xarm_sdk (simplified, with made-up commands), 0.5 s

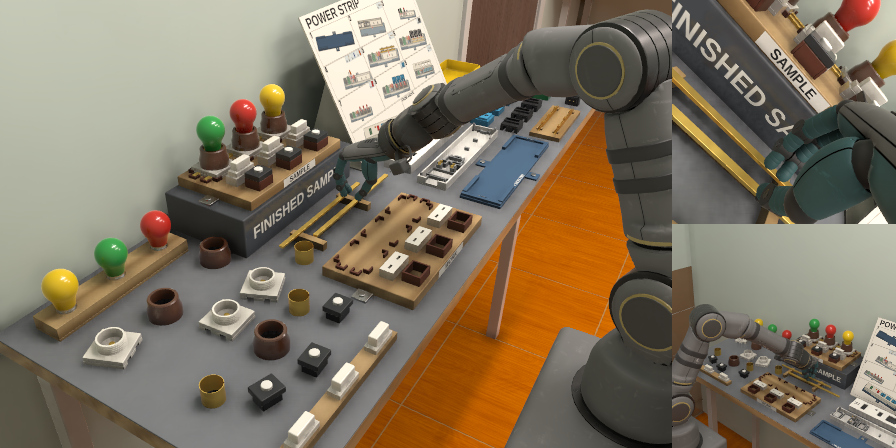R 549 -151 46, 15 0 -99, 99 -1 15, 11, tips 13 28 103, 20 51 105, 5 51 105. Base. Camera 92 645 578, 44 -71 -54, -85 -52 0
arm.set_servo_cartesian([549.3, -150.8, 45.6, 171.2, 0.0, 89.5])
arm.set_gripper_position(115)
arm.move_thumb(13.1, 27.8, 103.4)
arm.move_index(19.8, 51.4, 104.6)
arm.move_middle(5.4, 51.4, 104.5)
base.move(0.0, 0.0, 0.0)

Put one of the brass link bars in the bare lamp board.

arm.set_servo_cartesian([553.0, -150.5, 30.9, 170.7, -0.2, 90.0])
arm.set_gripper_position(166)
arm.move_thumb(12.3, 24.5, 104.3)
arm.move_index(20.2, 53.7, 105.1)
arm.move_middle(5.5, 53.4, 105.3)
base.move(0.1, 0.0, 0.0)
